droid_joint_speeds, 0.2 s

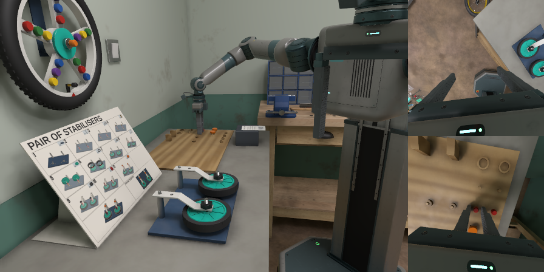R joints 65 107 -96 98 94 -59 34, 265 -743 24, 0 0 -100, -70 -72 0, 31. L joints 107 52 -89 107 104 -100 71, 562 299 304, 0 0 -100, 26 -97 0, 128. Torso joints 680. Base. Camera 978 519 442, -48 -83 -29, -86 51 -4

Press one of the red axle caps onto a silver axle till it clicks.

[0.00, -0.01, 0.00, 0.00, 0.00, 0.00, 0.00, 1.00, 0.00, 0.00, 0.00, 0.00, 0.00, 0.00, 0.00, 0.00, 0.000, 0.000, 0.000, 0.00]
